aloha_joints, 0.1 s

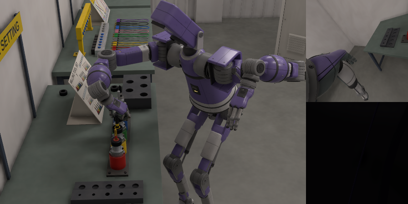R joints 119 32 -92 78 120 -101 -73, 467 -141 156, -16 -34 -93, -62 76 -17, 43, tips 14 18 124, 24 76 125, 6 77 125, -10 40 59. L joints 104 117 -47 128 98 -74 27, 335 429 322, 0 0 -100, -99 -17 0, 96, tips 15 12 123, 21 -106 124, 4 -106 125, -13 -107 122. Torso joints 385. Base. Camera 1569 1148 1217, -62 -60 -50, -69 73 -1
[1.808, 2.046, -0.823, 2.229, 1.705, -1.286, 0.464, 1.00, 0.015, 0.012, 0.123, 0.021, -0.106, 0.124, 0.004, -0.106, 0.125, -0.013, -0.107, 0.122, 2.073, 0.557, -1.602, 1.356, 2.091, -1.756, -1.274, 0.45, 0.014, 0.018, 0.124, 0.024, 0.076, 0.125, 0.006, 0.077, 0.125, -0.010, 0.040, 0.059, 0.385, 0.000, 0.000, 0.000]

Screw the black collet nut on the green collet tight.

[1.808, 2.047, -0.826, 2.231, 1.703, -1.284, 0.465, 1.00, 0.015, 0.012, 0.123, 0.021, -0.106, 0.124, 0.004, -0.106, 0.125, -0.013, -0.107, 0.122, 2.075, 0.669, -1.612, 1.424, 2.130, -1.571, -0.977, 0.30, 0.016, 0.037, 0.120, 0.023, 0.065, 0.123, 0.006, 0.066, 0.123, -0.010, 0.041, 0.058, 0.386, 0.000, 0.000, 0.000]
